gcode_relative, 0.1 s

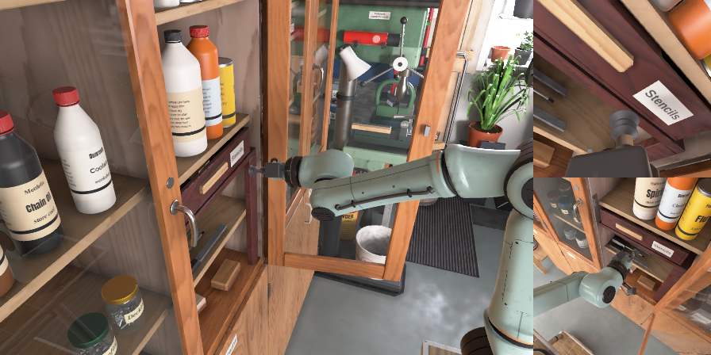R 834 -209 1402, 98 -3 -19, 15 -51 85, 40. Camera 523 510 1856, 30 -80 -52, -94 -35 0

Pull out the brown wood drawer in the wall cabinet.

G91 G1 X7.1 Y-4.4 Z-0.4 A-2.0 B-1.5 C0.8 S40.0
